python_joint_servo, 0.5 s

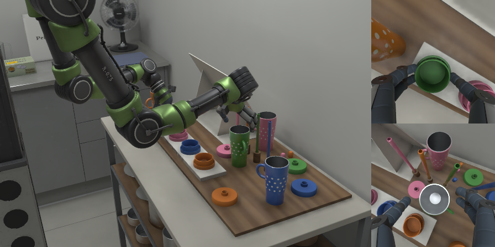R joints -8 17 86 48 -92 64, 629 -37 1079, 43 25 -87, 50 -87 0, 89, tips 0 -53 145, 12 53 147, -12 53 147. L joints 26 3 88 40 -84 84, 510 349 957, 15 7 -99, 42 -91 0, 60, tips 0 39 145, 12 -38 147, -12 -39 146. Torso joints 837. Base. Camera -38 -1155 1698, 35 83 -43, 91 -40 -4
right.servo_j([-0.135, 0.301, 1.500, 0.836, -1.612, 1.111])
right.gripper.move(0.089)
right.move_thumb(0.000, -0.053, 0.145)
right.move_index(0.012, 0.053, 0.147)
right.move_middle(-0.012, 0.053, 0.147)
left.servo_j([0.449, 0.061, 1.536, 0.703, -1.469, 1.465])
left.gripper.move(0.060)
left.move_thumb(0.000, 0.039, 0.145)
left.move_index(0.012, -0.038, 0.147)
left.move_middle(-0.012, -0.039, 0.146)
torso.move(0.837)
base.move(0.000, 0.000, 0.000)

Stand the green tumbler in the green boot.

right.servo_j([-0.135, 0.293, 1.416, 0.835, -1.549, 1.042])
right.gripper.move(0.071)
right.move_thumb(0.000, -0.042, 0.145)
right.move_index(0.012, 0.043, 0.147)
right.move_middle(-0.012, 0.045, 0.147)
left.servo_j([0.449, 0.059, 1.539, 0.703, -1.469, 1.464])
left.gripper.move(0.080)
left.move_thumb(0.000, 0.048, 0.145)
left.move_index(0.012, -0.048, 0.147)
left.move_middle(-0.012, -0.048, 0.146)
